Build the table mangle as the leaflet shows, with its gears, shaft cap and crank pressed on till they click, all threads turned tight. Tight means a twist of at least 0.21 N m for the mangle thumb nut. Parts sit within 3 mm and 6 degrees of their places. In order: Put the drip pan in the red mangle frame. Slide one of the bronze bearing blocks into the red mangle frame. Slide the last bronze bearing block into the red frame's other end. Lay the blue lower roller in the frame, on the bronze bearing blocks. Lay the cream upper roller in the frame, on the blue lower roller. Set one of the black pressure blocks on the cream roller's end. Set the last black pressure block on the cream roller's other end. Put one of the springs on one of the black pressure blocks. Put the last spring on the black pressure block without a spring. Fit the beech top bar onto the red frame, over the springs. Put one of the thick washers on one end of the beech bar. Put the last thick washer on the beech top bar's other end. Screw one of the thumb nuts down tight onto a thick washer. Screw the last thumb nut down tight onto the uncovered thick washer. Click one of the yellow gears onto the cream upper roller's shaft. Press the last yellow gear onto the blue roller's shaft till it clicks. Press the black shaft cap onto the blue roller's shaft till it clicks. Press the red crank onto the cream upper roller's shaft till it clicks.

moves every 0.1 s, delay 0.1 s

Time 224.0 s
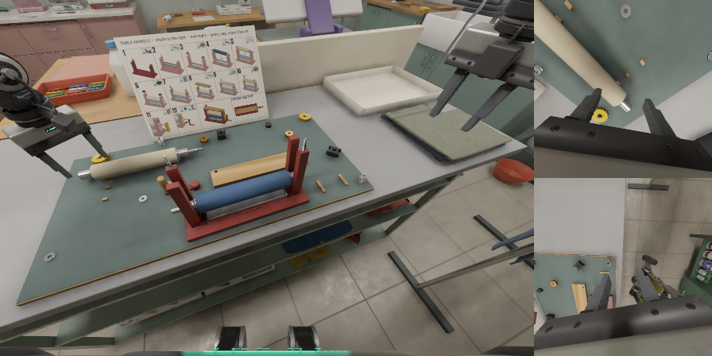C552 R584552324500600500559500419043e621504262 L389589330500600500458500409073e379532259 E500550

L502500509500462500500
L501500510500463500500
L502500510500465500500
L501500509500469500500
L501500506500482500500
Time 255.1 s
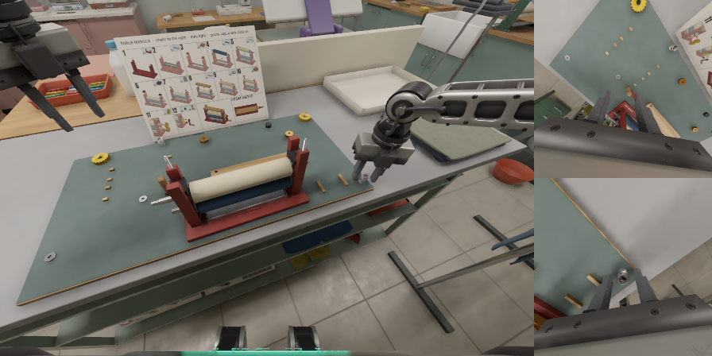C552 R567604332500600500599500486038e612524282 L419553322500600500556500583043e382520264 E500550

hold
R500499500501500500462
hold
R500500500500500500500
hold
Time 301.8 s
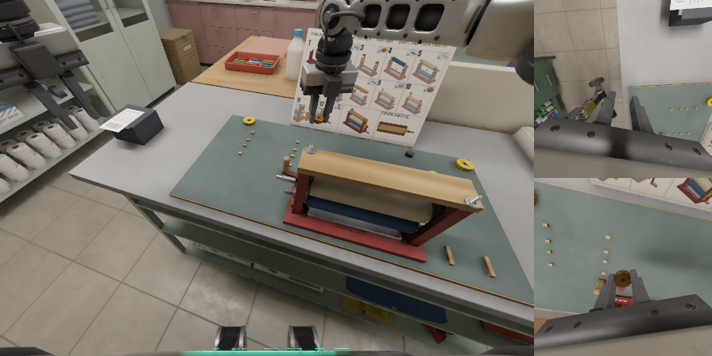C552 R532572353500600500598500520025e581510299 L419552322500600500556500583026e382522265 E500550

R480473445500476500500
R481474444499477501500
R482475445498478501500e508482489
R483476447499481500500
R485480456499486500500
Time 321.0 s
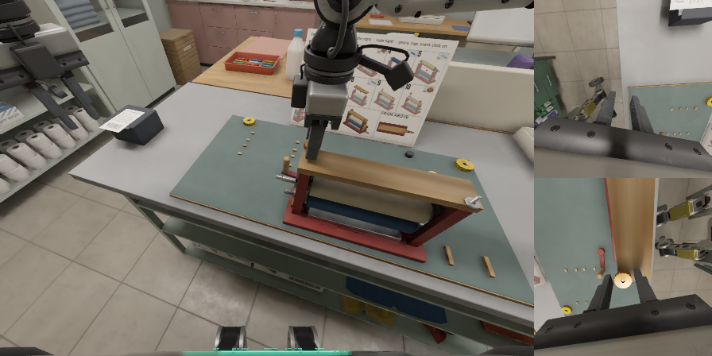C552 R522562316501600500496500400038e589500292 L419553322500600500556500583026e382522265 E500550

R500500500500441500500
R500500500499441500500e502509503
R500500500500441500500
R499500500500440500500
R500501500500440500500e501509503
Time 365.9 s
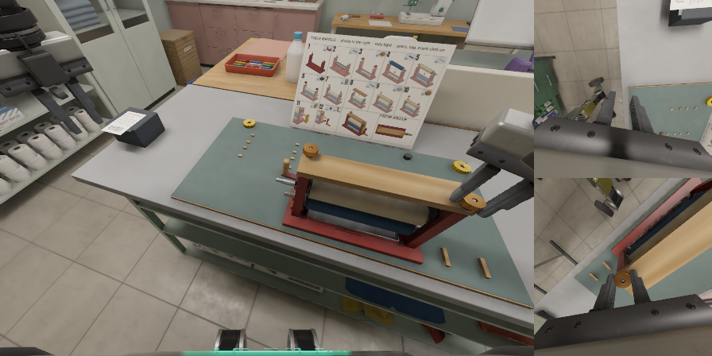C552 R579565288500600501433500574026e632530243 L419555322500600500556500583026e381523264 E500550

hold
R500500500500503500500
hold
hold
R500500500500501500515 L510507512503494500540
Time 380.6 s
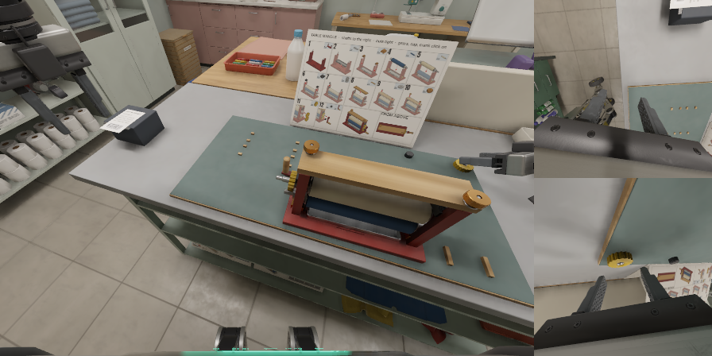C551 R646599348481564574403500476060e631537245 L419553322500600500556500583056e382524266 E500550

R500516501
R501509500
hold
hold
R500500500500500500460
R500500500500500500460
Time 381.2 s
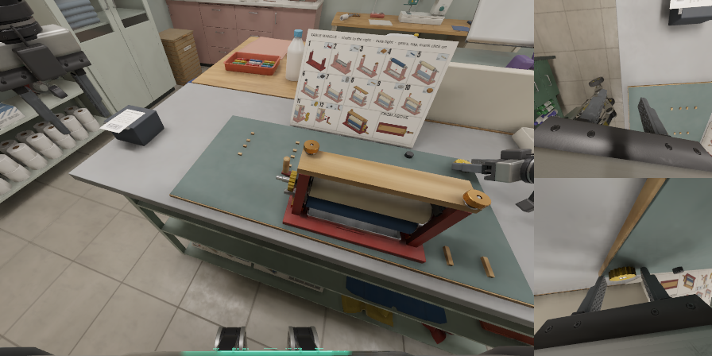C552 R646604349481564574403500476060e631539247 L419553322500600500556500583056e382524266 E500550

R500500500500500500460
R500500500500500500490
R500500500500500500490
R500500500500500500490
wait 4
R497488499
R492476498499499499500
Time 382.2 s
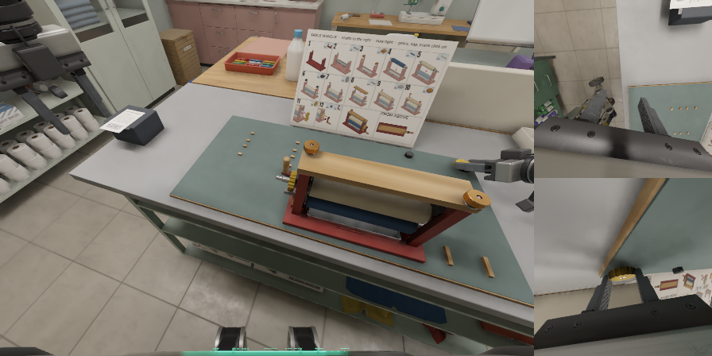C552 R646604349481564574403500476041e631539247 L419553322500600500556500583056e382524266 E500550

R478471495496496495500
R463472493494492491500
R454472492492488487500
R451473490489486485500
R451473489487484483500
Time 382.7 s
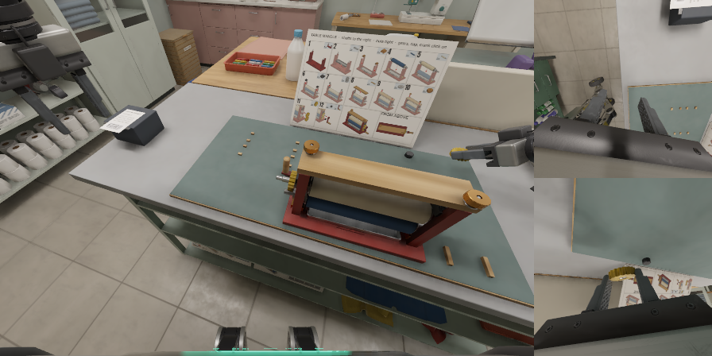C552 R629589345483574565408512462041e632533240 L419553322500600500556500583056e382524266 E500550

R451474489486482483500
R450474489486480483500
R450473488485478484500e495496530 Le501500500
R450473488484477486500
R450472488483477487500
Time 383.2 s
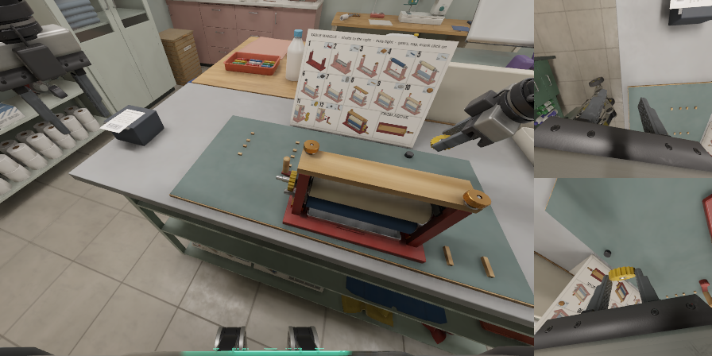C552 R602574338490591539434524429041e631531247 L419553322500600500556500583056e382524266 E500550

R448473487483477489500
R447472488484478491500
R439469487484479492500
R428465486484482492500e460472556
R420466485487487491500e450454551
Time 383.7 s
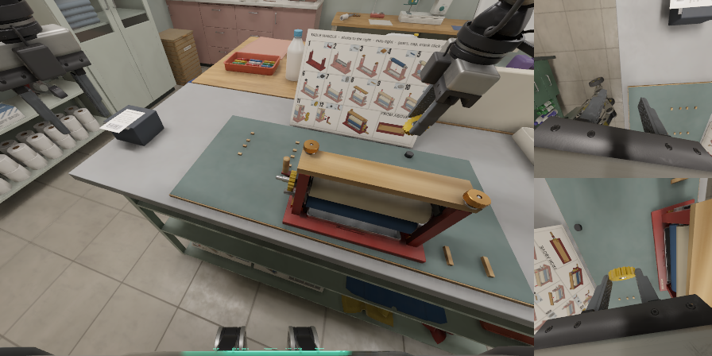C552 R572558331499600509472509404041e621526272 L419553322500600500556500583056e382524266 E500550

R419472486490492490500e441440540
R429483488493497490500e439444528
R439492490495501490500e439458521
R445498492496503489500e437470517
R445502492496502488500e431475513
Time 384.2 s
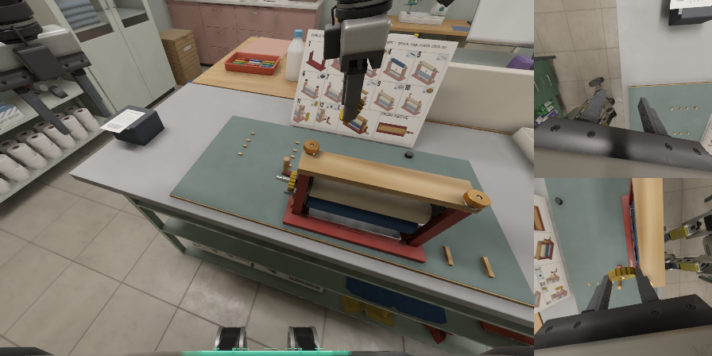C552 R534547324519598494480498402041e590500291 L419553322500600500556500583056e382524266 E500550

R446509492497502488500e429485510
R449517492497502487500e428495506
R457530494497502487500e433509506
R465540495498502488500e442522507
R475549496498502488500e452532507
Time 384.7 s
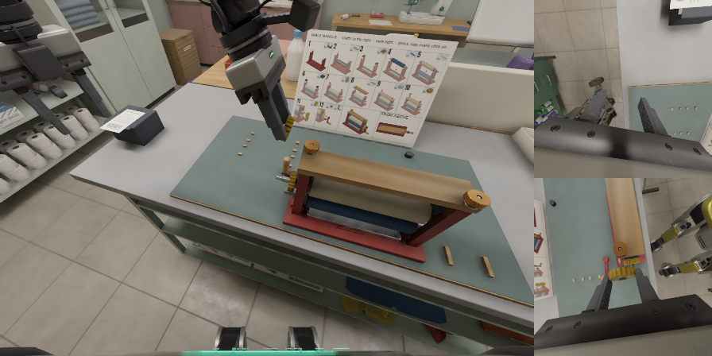C551 R508557320542590487475498403041e552494296 L419553322500600500556500583056e382524266 E500550

R484553497498502488500e460539507
R488555497498502489500e466544505
R490555497498501491500e470546502
R498550496499501493500
R507542494499500495500
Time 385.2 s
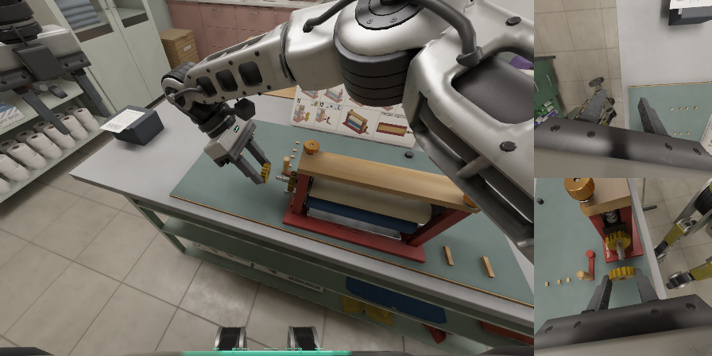C552 R500586318559578482471499404041e529516298 L419553322500600500556500583056e382524266 E500550

R516526493
R520510493500500500500
R515501495
hold
hold
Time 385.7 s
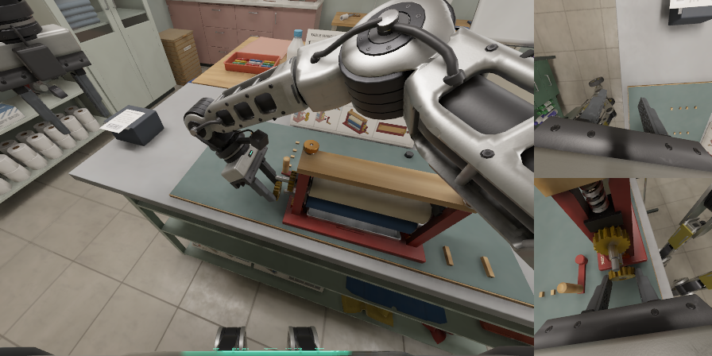C552 R507595315561577481471500404041e533521301 L419553322500600500556500583056e382524266 E500550

hold
hold
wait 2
R504498499
R508496497
R509496497
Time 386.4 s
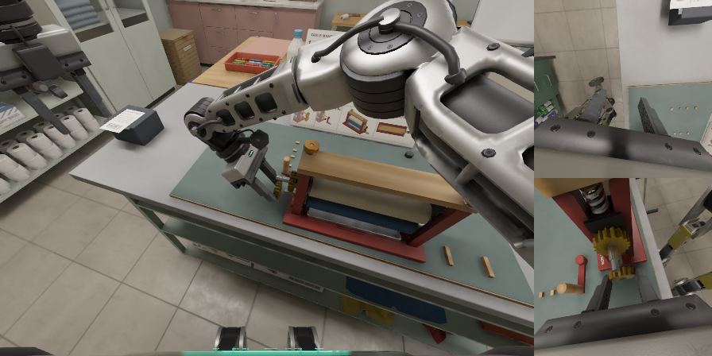C552 R508595315562576481471500404041e534520301 L419553322500600500556500583056e382524266 E500550

R507499498
R507500498
R508500497
hold
hold
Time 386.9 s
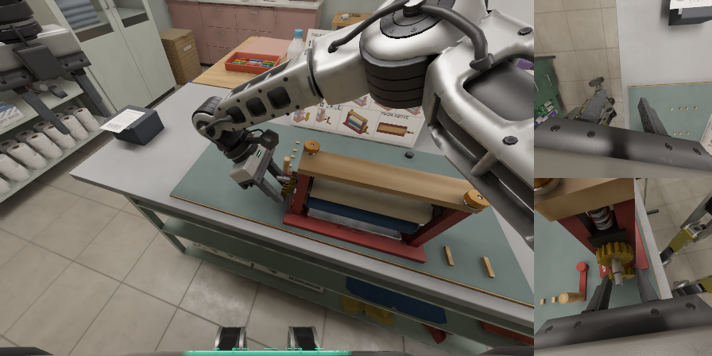C552 R512594314561577481471500404041e538518302 L419553322500600500556500583056e382524266 E500550

hold
R505499498
R509499497
R511500496
R511500496
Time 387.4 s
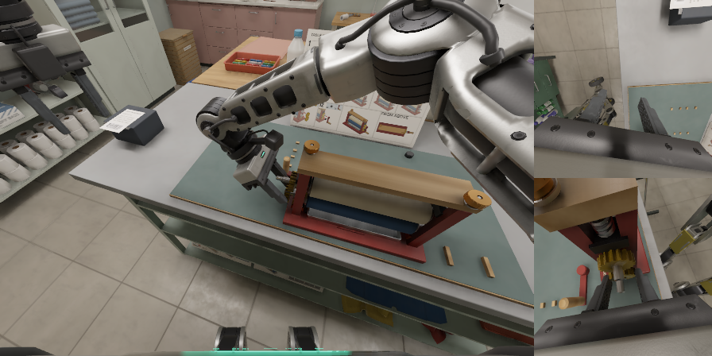C552 R514594313561577481471500404041e541517302 L419553322500600500556500583056e382524266 E500550

R513499496
R516499495
R516499495
R515500495 L503498499
hold
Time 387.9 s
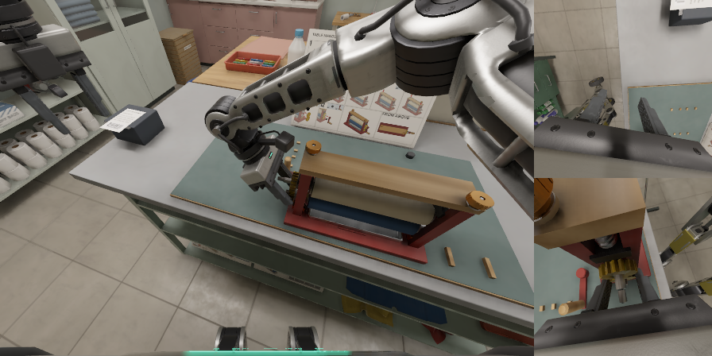C552 R517594312559579482472499404041e545515303 L419553322500600500556500583056e383524265 E500550

hold
R505500498
R497500501 L501499498
R496500501
hold
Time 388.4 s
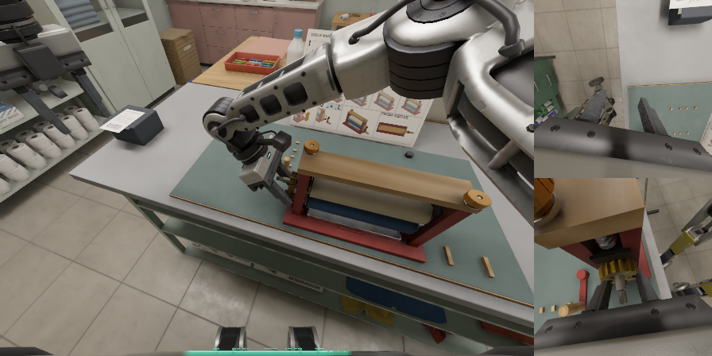C551 R515594313561577481471499404040e541517303 L419553322500600500556500583056e382524266 E500550

hold
hold
R496500501501500500516
R496500501
hold
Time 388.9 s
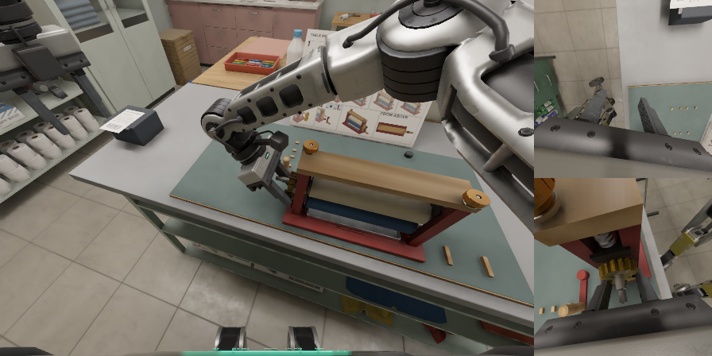C552 R515594313562576481471500404056e540517303 L419553322500600500556500583056e382524266 E500550

hold
R499500500
R491497503
R483491506
R485474505
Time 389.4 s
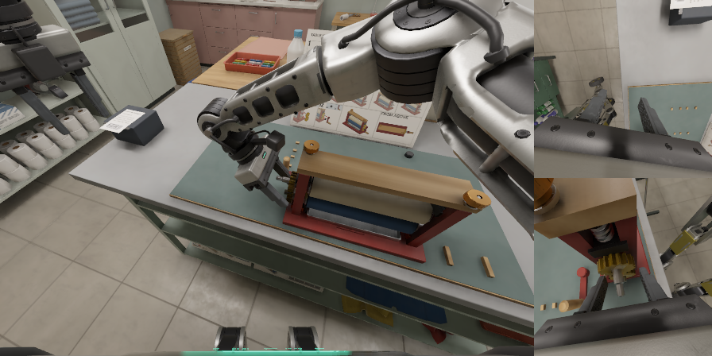C552 R512593314562576482471500404056e537517302 L419553322500600500556500583056e382524266 E500550

R491457503
R497447501e502468492
R499446500
R500447500
R500450500e502473489
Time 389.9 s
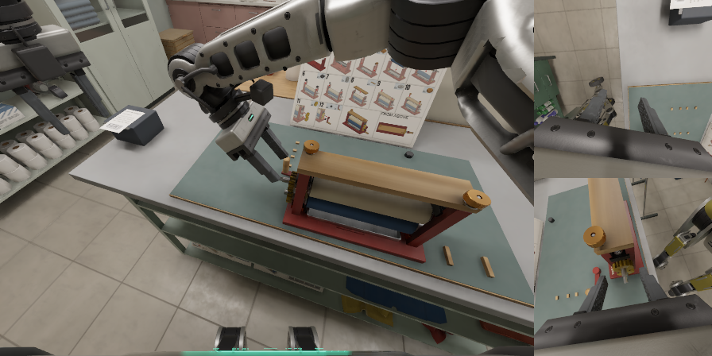C551 R509568315562577482471500404056e539503298 L419553322500600500556500583056e382524266 E500550

R500459500e498473486
R500471499e497481489 L500500500
R500485500
hold
hold
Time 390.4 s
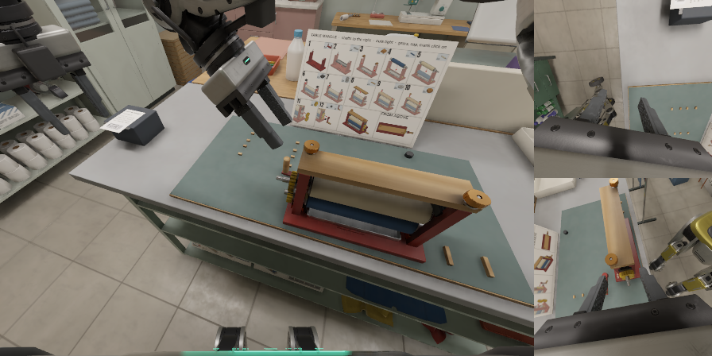C551 R509552314562577482471500404056e538495293 L419553322500600500556500583056e382524266 E500550

hold
hold
B500500495
B500500486
B500500476
R501500500 L501500501 B500500467
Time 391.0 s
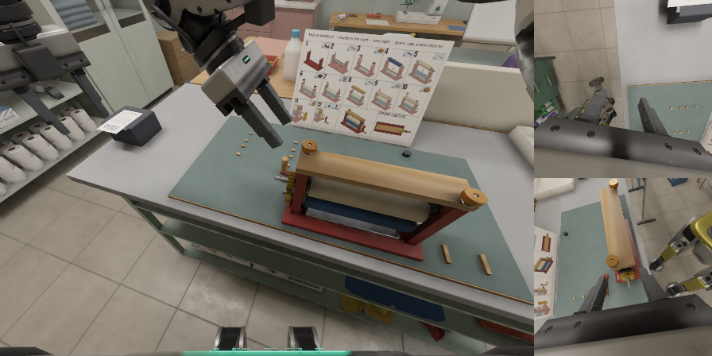C551 R509552315562576482471500404056e538495293 L419553322500600500556500583056e382524266 E500550

R501500500 L501500501 B500500458
B500500449
R501500500 L501500500 B500500442
B500500436
L501500500 B500500430
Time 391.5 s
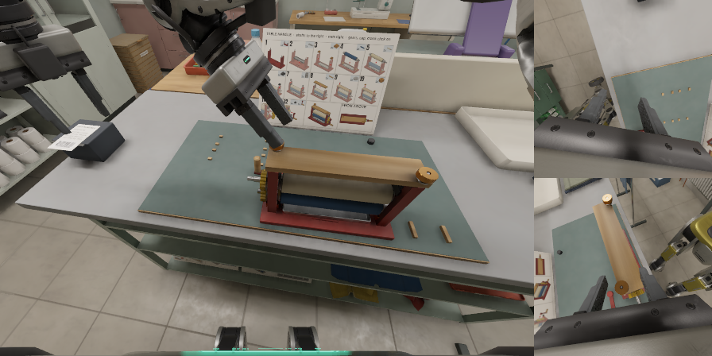C552 R509552314562576482471500404056e538495293 L419553322500600500556500583056e382524266 E500550

B500500425
R501500500 B500500422
B500500420
B500500420
B500500420
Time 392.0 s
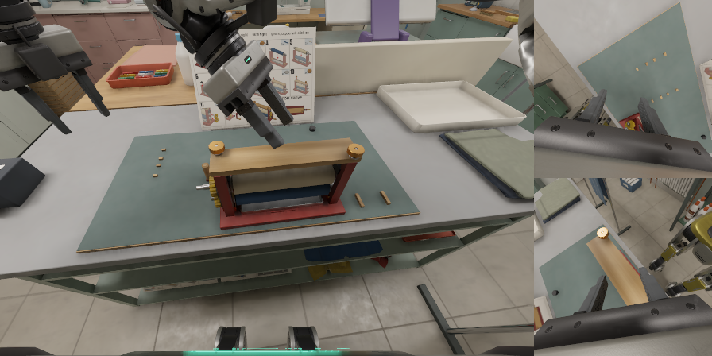C552 R509552314562577482471500404056e538495293 L420553322500600500556500583056e382524266 E500550

B500500422
B500500424
B500500429
B500500434
B500500440
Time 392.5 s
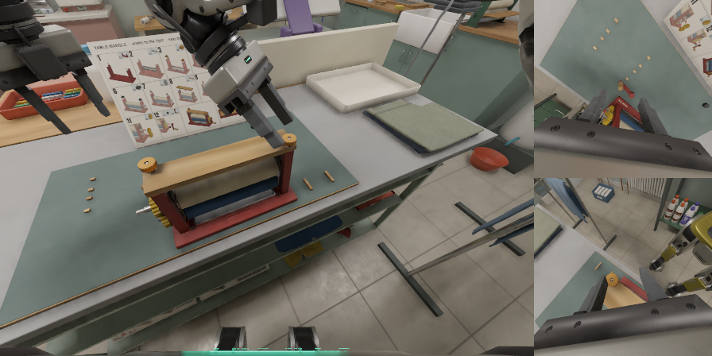C552 R509552314562577482471500404056e540495293 L420553322500600500556500583056e383524269 E500550

B500500447
R499500500 B500500455
B500500464
B500500473
L499500499 B500500483
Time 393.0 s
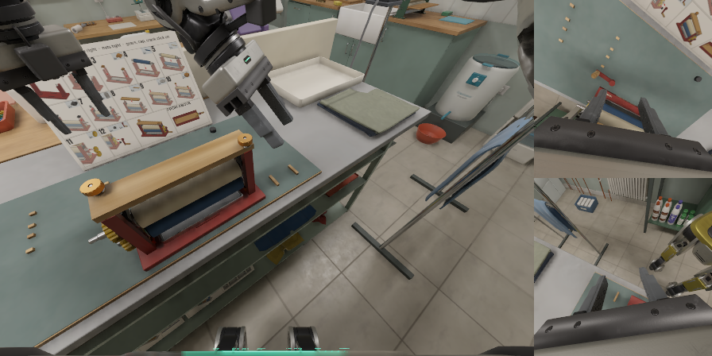C552 R509552314562577482471500404056e539495293 L420553322500600500556500583056e383524267 E500550

R499500500
hold
L499500500
hold
hold
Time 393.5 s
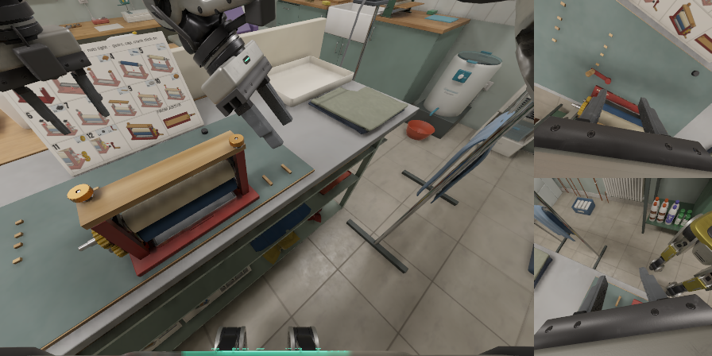C552 R509552314562576482471500404056e538495293 L419553322500600500556500583056e382524266 E500550

hold
L506510514504492498496
L512520529508482496500
L517527539510474494500
L518529543512468491500
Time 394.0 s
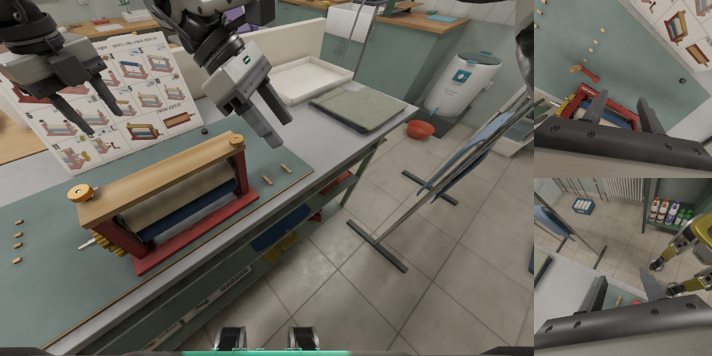C552 R509552314562576482471500404056e538495293 L424560332504599510535489593052e384527269 E500550

L518528542514466488500
L516526540514466487500
L516524538512467485500
L516523538512468482500
L516522537511468480500
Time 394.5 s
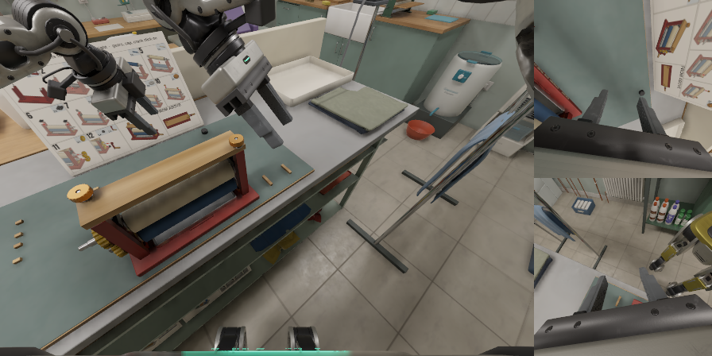C552 R509552315562576482471500404056e538495293 L431573352513593535476469592052e386533272 E500550

L515522537510469479500
L515523538510470477500
L517524539510471475500e511518510
L518526541509473474500e515521512
L518526542508475474500
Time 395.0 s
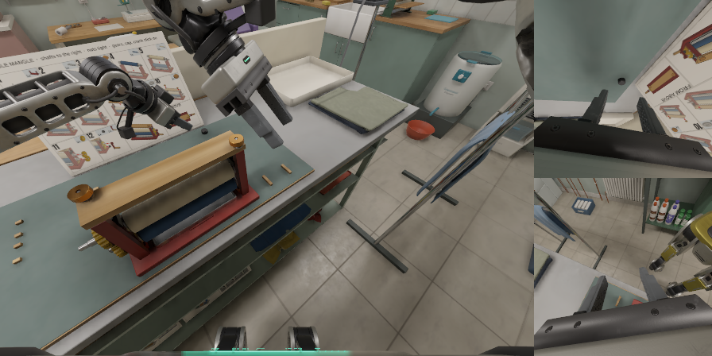C551 R509552315562576482471500404056e538495294 L441587375522575562417481553052e392545278 E500550

L515524537506481478500
L512519529504487484500
L506510516503493491500
L502503505
hold
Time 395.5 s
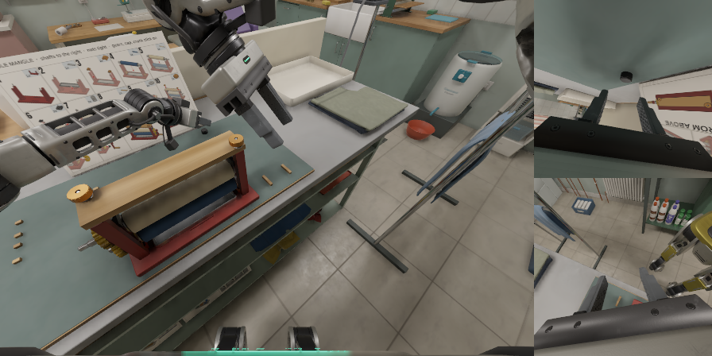C552 R509552314562576482471500404056e538495293 L446595387526564572406500533052e400553283 E500550

hold
hold
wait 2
L501510501500499500488
L503519502
L503522501
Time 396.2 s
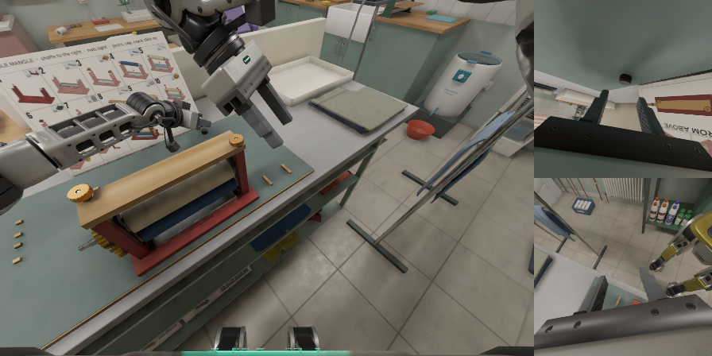C551 R509552315562576482471500404056e538495294 L446598388525564573405500533040e400554283 E500550

L500518500
L499510500
L500504500
hold
L501500500499500500460
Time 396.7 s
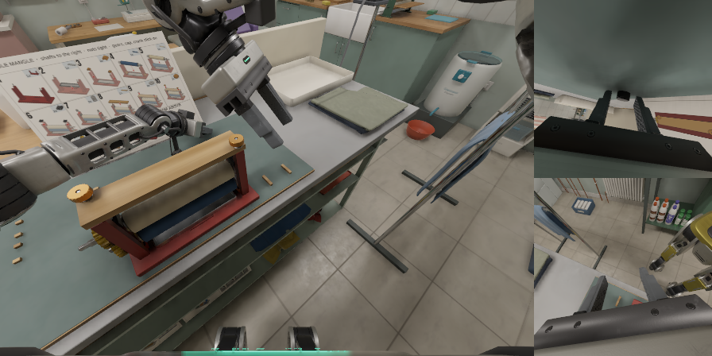C552 R509552315562576482471500404056e538495293 L446604388525564573405500533040e402557283 E500550

hold
L500499500500500500500
hold
hold
hold
L498488497
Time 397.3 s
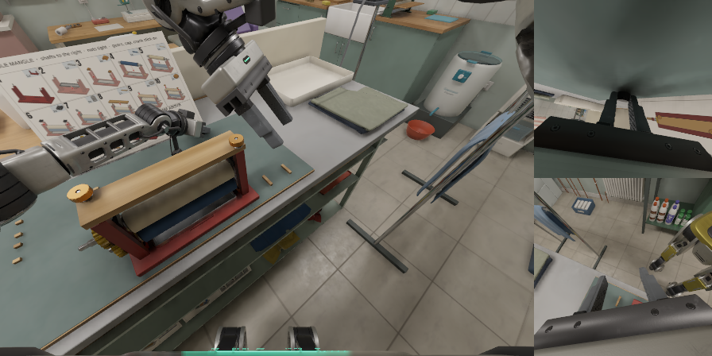C552 R509552315562576482471500404056e538495293 L446604388525564572405500533020e403557284 E500550

L495476492497499499500
L489476482485493494500
L485485473473488489500
L483490469468483489500
L483492469467480491500
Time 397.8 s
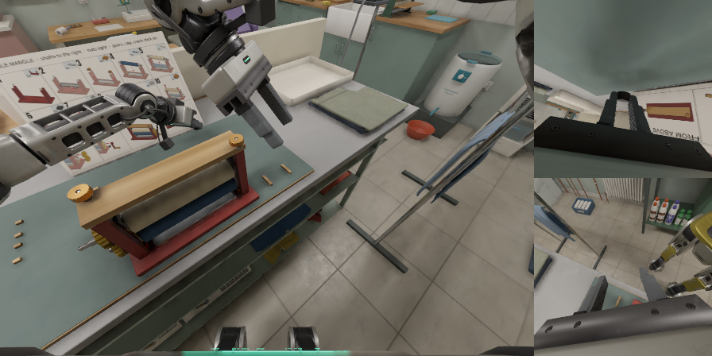C552 R509552315562576482471500404056e538495293 L441595379525579557403517518020e398549282 E500550

L482492469468477494500
L482493469470474497500
L482492470473471500500
L482491471476468503500
L481491471480466505500
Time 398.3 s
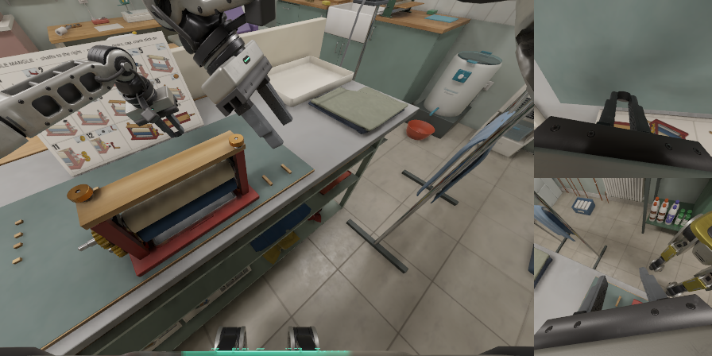C552 R509552315562576482471500404056e538495293 L433591364516596521408523467020e398543285 E500550

L481491471484464506500
L481490472489463506500e490490493
L481489473493462504500
L482489473496461501500
L483489474498461498500
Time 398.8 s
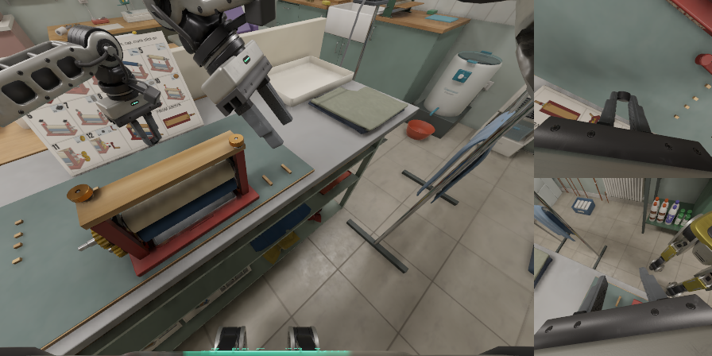C552 R509552314562576482471500404056e538495293 L423586349501600501450502413020e394538282 E500550

L485490474499462493500
L487490474499463488500
L489491475496465483500
L492492475493467479500
L494493475490470476500
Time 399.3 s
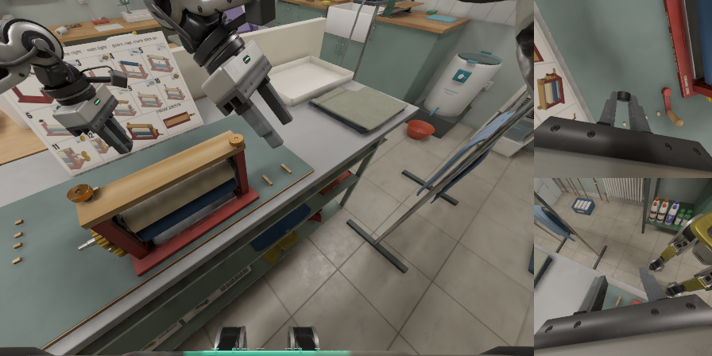C551 R509552315562576482471500404056e538495294 L415580333521598502524497403020e380538262 E500550

L495494474488474475500
L497495474485477473500
L498496474483479472500
L499497473480483472500
L500497472478486471500
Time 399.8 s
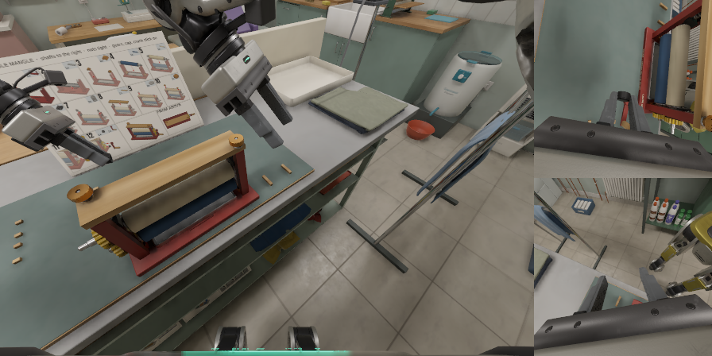C552 R509552315562576482471500404056e538495293 L413577320560580499553459425020e375537249 E500550

L502500469476489471500
L502503464476491473500
L502511455484495482500
L503520446493498492500
L505524441
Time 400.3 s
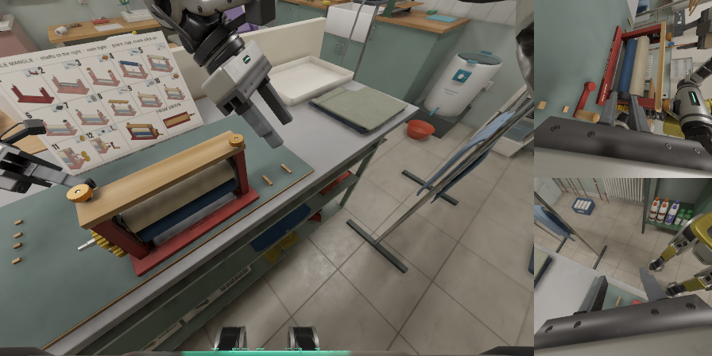C552 R509552314562576482471500404056e538495293 L414580298591539490533414461020e373533234 E500550

L506526442
L510526448
L514523458500501500500e501489485
L519514482
L521505505
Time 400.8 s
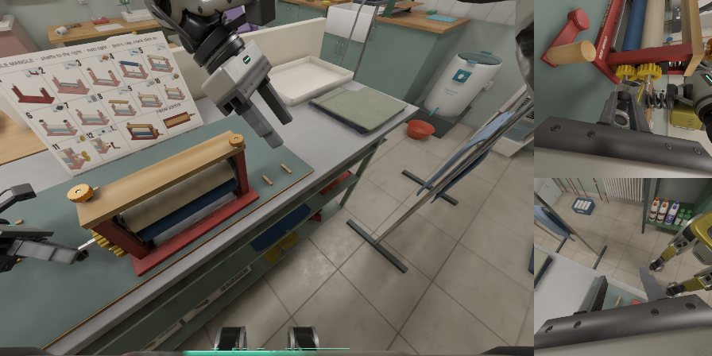C552 R509553315562576482471500404056e538495294 L420593272592538490532413462020e373525224 E500550

L514502509
hold
hold
hold
hold
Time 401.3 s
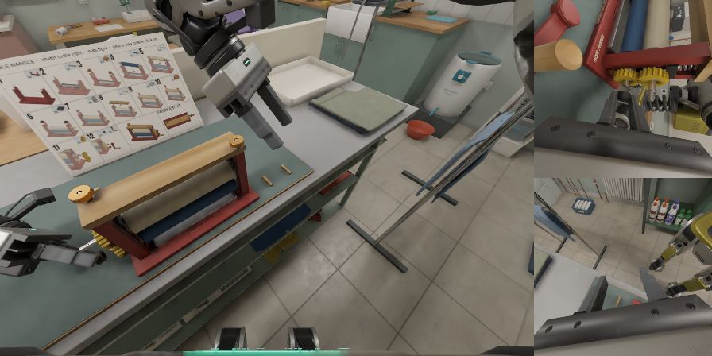C552 R509553314562576482471500404056e538495294 L425594274592538490532413461020e373526225 E500550

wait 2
L503499503
L506499505
L506500505
L505500505
L505500504
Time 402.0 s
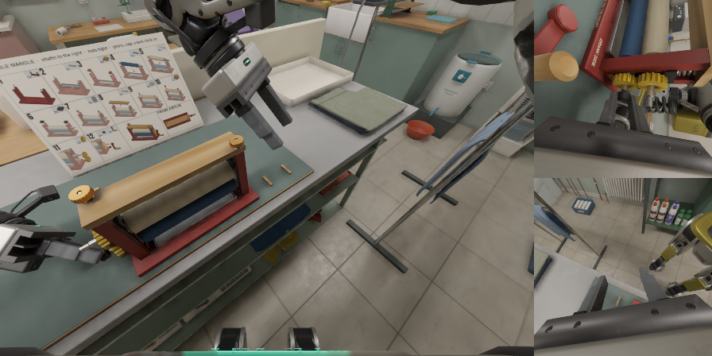C552 R509553315562576482471500404056e538495294 L427594276592538490532413462020e373527226 E500550

L504500503
L504500503
hold
hold
hold
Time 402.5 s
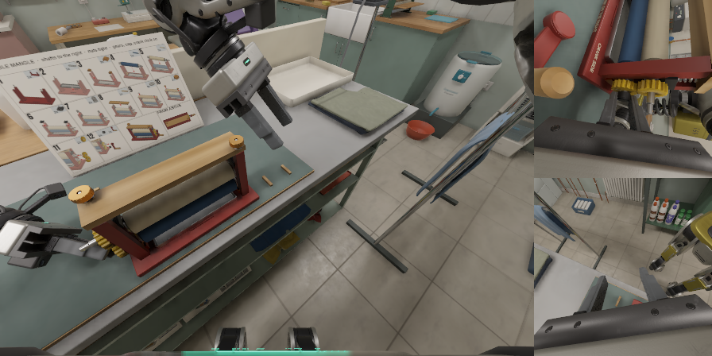C552 R509553315562576482471500404056e538495294 L429594277592538490532413461020e373528227 E500550

L502499502
L505499505
L507500507
L509499508
L509499508
hold
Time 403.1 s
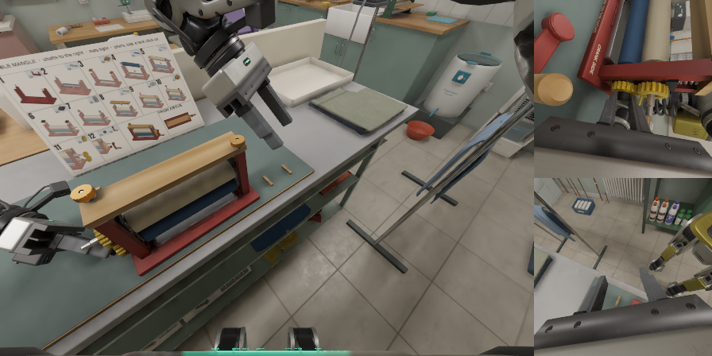C551 R509553315562576482471501404056e538495294 L430594278591539488532413462020e373529228 E500550

hold
L502499503
L497499498
L497499497
hold
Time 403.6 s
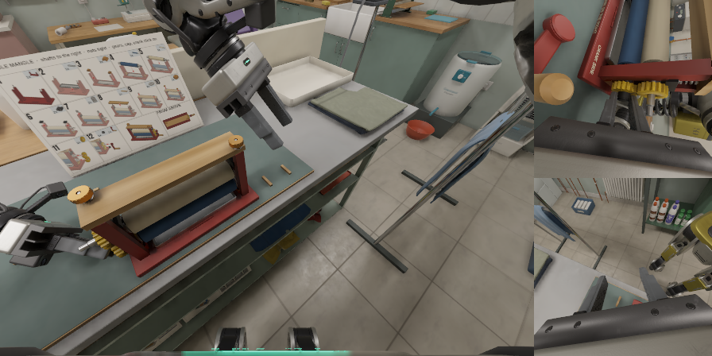C552 R509553314562576482471500404056e538495293 L429594278592539490532414461020e372528227 E500550

L497499497
R499500500 L497499498
hold
L497499498500500500510
R500500499 L498499498
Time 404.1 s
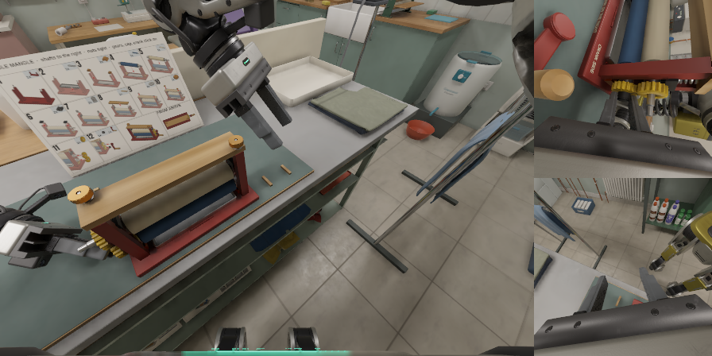C552 R508553315562576482471500404056e538495293 L429594277592539490532414461020e373528227 E500550

hold
L499500500
L498500499
L490498493
L482496487503502501523
